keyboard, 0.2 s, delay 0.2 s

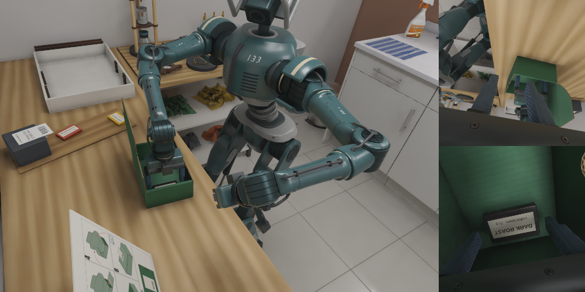R -123 749 703, 1 100 0, 93 -1 38, 95. L 60 602 533, -26 77 59, -92 -1 -40, 40. Base. Camera 1614, 5 64 77, 100 -7 0

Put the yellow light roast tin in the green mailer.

R> d1 r28 w23 i1 e2
